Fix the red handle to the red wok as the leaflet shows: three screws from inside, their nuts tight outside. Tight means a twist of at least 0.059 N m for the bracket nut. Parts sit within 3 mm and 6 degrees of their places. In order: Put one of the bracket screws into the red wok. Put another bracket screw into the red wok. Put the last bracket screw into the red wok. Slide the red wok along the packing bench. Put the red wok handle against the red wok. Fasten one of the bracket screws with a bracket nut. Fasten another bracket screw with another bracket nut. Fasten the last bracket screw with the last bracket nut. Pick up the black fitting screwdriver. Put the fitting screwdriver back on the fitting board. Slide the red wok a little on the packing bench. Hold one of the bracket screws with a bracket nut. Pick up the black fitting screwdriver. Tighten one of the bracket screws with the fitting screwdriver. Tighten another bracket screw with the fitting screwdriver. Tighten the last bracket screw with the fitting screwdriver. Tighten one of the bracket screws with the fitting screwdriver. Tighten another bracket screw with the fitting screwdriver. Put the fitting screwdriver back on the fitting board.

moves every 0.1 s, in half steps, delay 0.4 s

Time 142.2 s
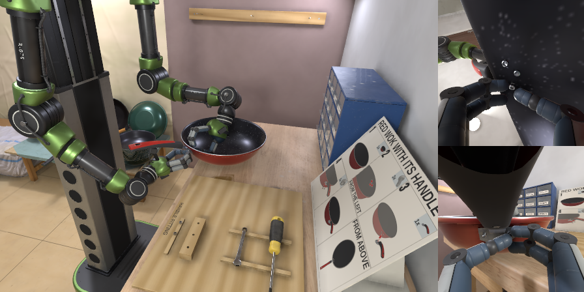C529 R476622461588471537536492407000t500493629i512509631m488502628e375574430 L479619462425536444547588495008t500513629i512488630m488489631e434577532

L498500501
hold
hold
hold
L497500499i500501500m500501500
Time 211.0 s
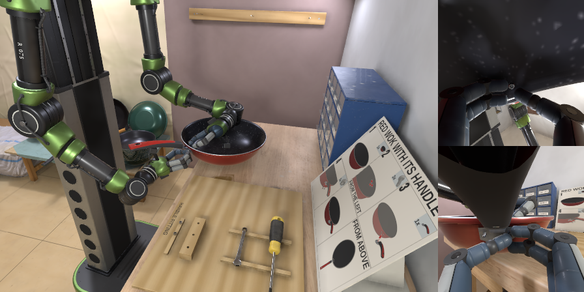C529 R476622461588471537536492407000t500492630i512508631m488502628e374574430 L477618463421541455532465412008t500513629i512488630m488489630e438577531

L505500496593442564500
L505502497594442561500
L504502498596442560500
L504504498597444558500
L504504498598446557500
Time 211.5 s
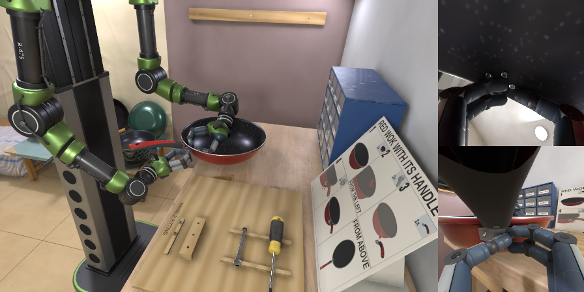C529 R476622461588471537536492407000t500492630i512508631m488502628e374574430 L478618462420535451559536428008t500513630i512488630m488488631e432577533

L502504499594452552500
L500504500583458547500
L499504498557472530500
hold
hold
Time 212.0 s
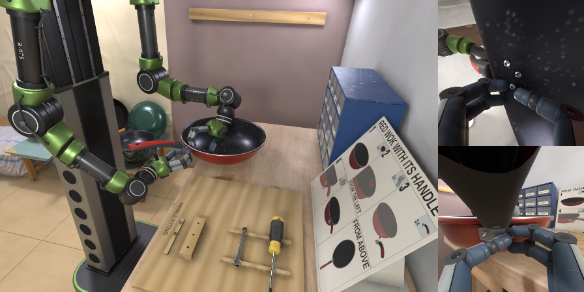C529 R476622461588471537536492407000t500492630i512508631m488502628e374574430 L478619462426536444547588494008t500513630i512488630m488488631e435577532

hold
hold
L498498501500500500500
hold
Rt500507496
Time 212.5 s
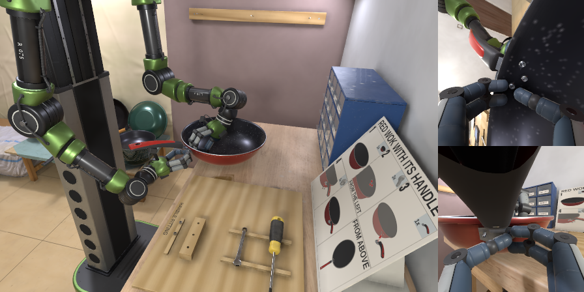C529 R476622461588471537536492407000t500492630i512508631m488502628e374574430 L479620461429543445520588543008t500513630i512488630m488488631e441577529

L498500501501500502500t500498499i500501500m500501500
L496500502504498503500t500496498i500503499m500503499
L496500502506498504500t500494496i500504498m500504498
L496500502t500493495i500506497m500506497
Lt500494497
Li500504499m500504499
L498498501495502498500t500495498
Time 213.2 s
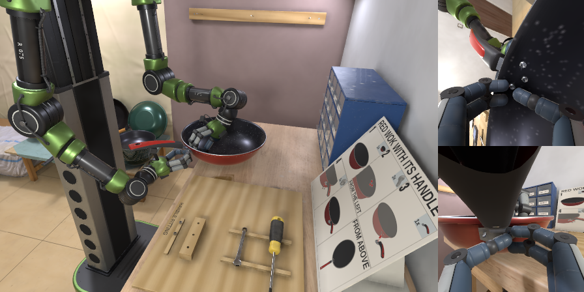C529 R476622461588471537536492407000t500493630i512508631m488502628e374574430 L478620461429543445519588544004t500510629i512489630m488490630e441577529

L498496501488504493500t500495498i500502500m500502500
L497496499478510486500t500494498i500502500m500502500
L497496499466516481500t500494497
L497496499454524473500t500494497i500502500m500502500
L495494498441530466500m500502499
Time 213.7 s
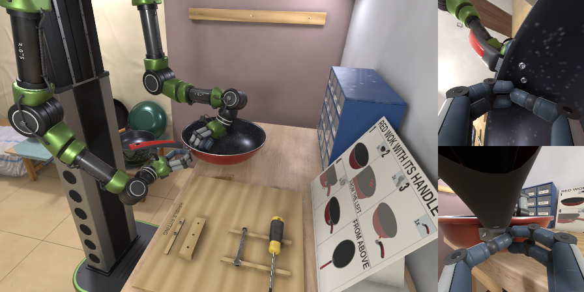C529 R476622461588471537536492407000t500493630i512509631m488502628e374574430 L478620462428543445519587545000t500507627i512495628m488495628e441577528

L495494498432536460500t500494497i500502499m500502499
L495494498425540454500t500493497i500502499m500502499
L496492500421542451500m500502499
L496494500418544451500t500493496
L496494500419544448500i500502499m500503499
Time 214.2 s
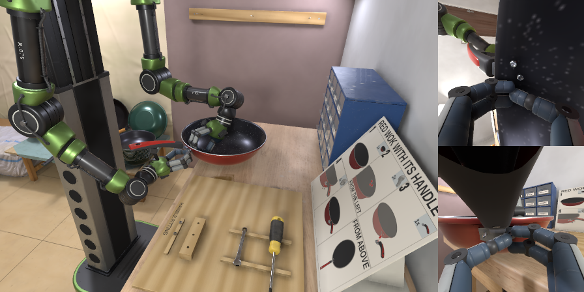C529 R477622461588471537536492407000t500493630i512509631m488502628e374574430 L478620461427539444538591515000t500507628i512496628m488497628e437577531

L494494501419546448500
L495494503420546445500
L494496505420546445500t500493496i500502499
L494498505420544445500
L494498505422542444500t500493496
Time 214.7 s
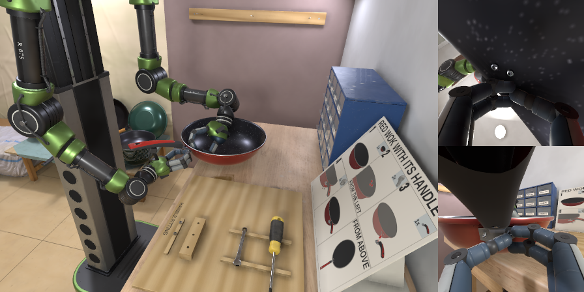C529 R476622462588471537536492407000t500493630i512509631m488502628e374574430 L478619461422534447559571460000t500506628i512497628m488497628e433577533

L495498507421542442500
L495500507421540442500
L495500507419540443500i500503499
L496502506418540444500
L496502506421538447500
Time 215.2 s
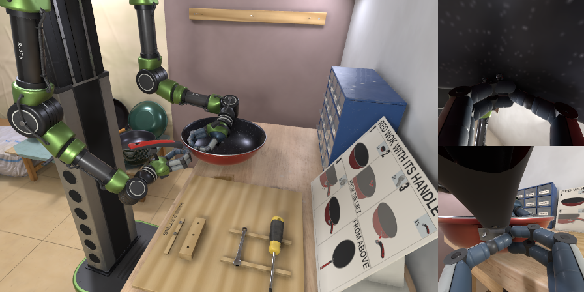C529 R476622462588471537536491407000t500492630i512508631m488502628e374574430 L477618462420538454552507415000t500506628i512497628m488498628e433577532

L498504505426534452500t500493496
L498502505436528460500m500503499
L498502505447524468500
L498502505462518476500
Rt500507495i500491495 Lt500493496
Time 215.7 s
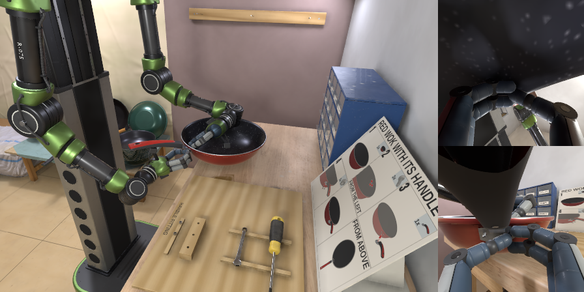C529 R476622462588471537536491407000t500492630i512508631m488502628e374574430 L477619463423543453518444419000t500505628i512497628m488497628e439577531

hold
hold
Li500503499
R500500500
Lt500493495
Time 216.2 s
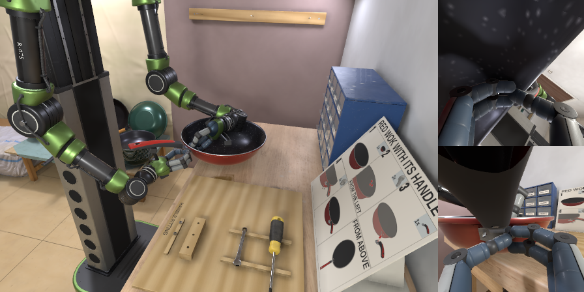C529 R476622462588471537536492407000t500492630i512508631m488502628e374574430 L477619463425543450496422438000t500505628i512497628m488498629e444577529

Lt500496498i500501500m500501500
Lt500499500i500498501m500498501
hold
Lm500499500
Rt500506496i500492496m500499500 Lt500498499i500501500m500501500
Rt500503499i500497499 Lt500500499i500499500m500499500
Rt500499500i500501500m500501500 Lt500504500i500495501m500495501
Rt500498500i500502500m500502500 Lt500508500i500492501m500492501
Rt500496500i500504500m500504500 Li500492501m500492501
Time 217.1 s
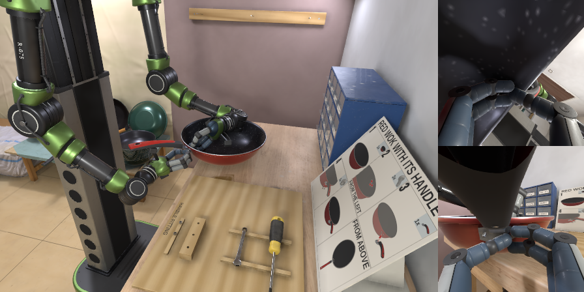C529 R476622462588471537536492407000t500492630i512508631m488502628e374574430 L477619463425543451495421439000t500506629i512496630m488496630e444577529

Rt500495500i500505500m500505500 L501498502504498503500i500493501m500495500
Ri500503500 L504496503509496505500i500494501m500497500
R492502497t500496500 L506494504519490513500t500501500i500498500m500498500
R487506495t500497500 L509492505533484522500
R480510492t500499500m500503500 L509492505543480528500i500501500
R477512489m500504502 L509492505549478532500
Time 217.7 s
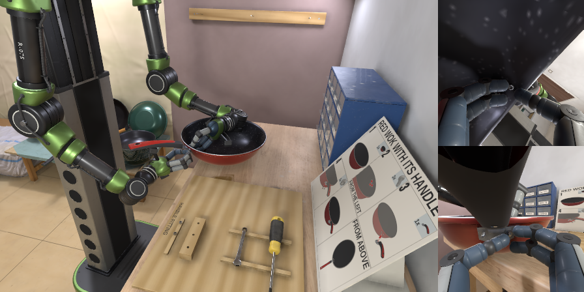C529 R477622461588471537536492407003t500489630i512512631m488505628e374574430 L477619463425543451495422438009t500513629i512487631m488488630e444577529

R471516485t500501500m500504502 L508492503549476532500i500501500
R470520483 L508492503549476532500
R476516487m500502501 L508492503547474533500
L508494503548474535500
L509494505548474535500
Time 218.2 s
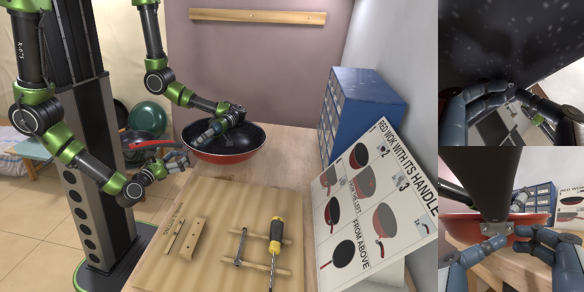C529 R474624460588471537536492407008t500486630i512513631m488509629e374574431 L479618464423543453515441421010t500514629i512486631m488487630e442577530

Ri500499500 L511494504548476535500
L508494503548476535500
L508494503547476533500
L505496502536482525500
hold
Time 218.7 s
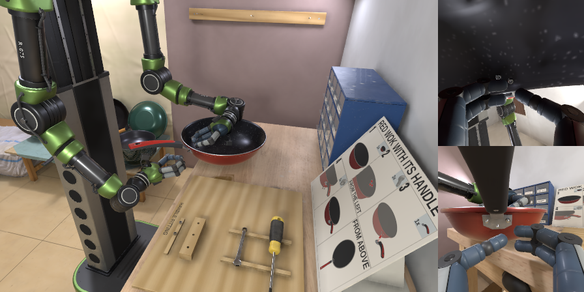C529 R470626458588471537536492407008t500486630i512513631m488512630e374574433 L481617465421540453540476412010t500514629i512487631m488487630e438577531

hold
R498500501 L500498500503498501500
hold
hold
hold
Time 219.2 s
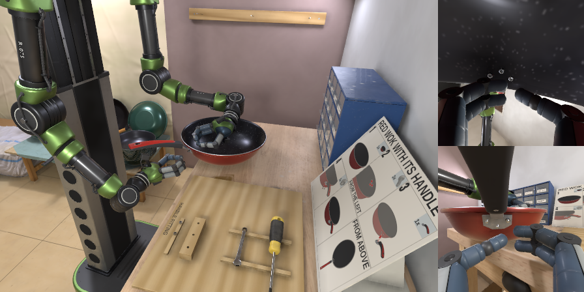C529 R470626458588471537536492407008t500486630i512512631m488512630e374574433 L482616465420537453553507415010t500514629i512487631m488487630e437577531

hold
R497500499
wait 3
R489514501490500498500t500498500i500503500m500503501 L496500502512494507500
R480528505476500496500t500496500i500504500m500504501 L496502502522486514500
R468544511459498493500m500504500 L495504503532480520500
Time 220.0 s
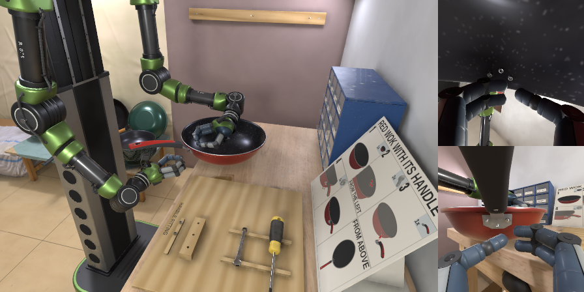C529 R470626458588471537536492407008t500486630i512512631m488512630e374574434 L483616465420537453553508416010t500514629i512487631m488487630e437577531

R461554516446494488500t500498500 L495506503535478523500
R461558521437486484500 L495506503537478522500
R464556522431480478500 L495506503537478522500
R470548521430472474500 L496504502537478522500
R477538518432466470500 L496504502537478522500
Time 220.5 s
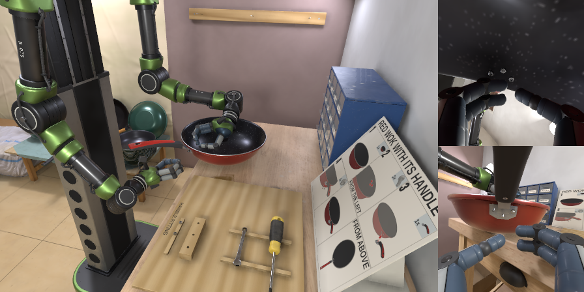C529 R467631459587474541536478410015t500483630i512515631m488515631e374574435 L482616465421537452558522422010t500514629i512487631m488487630e435577532

R482528513436460469500 L496504502538478524500
R488522508437456466500 L495506503536478525500
R490516503441452466500 L495506503535478523500
R491510495443450465500 L495506503537478522500
R492504488443448465500 L494504501537478522500
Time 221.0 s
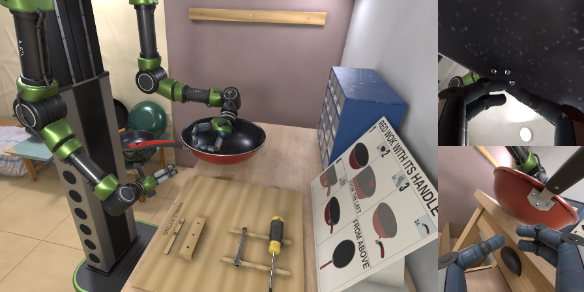C529 R460641463575485565541434437016t500483630i512516631m488516630e373573438 L481617466422537449563550441010t500514629i512487631m488487630e433577532

R493498481446448466500 L494504501537478522500
R494492474446446466500 L495504503538478524500
R494488465445446469500 L495504503538478524500
R495482458445446469500 L496504502538480524500
R495474449443448470500 L496506502535480523500
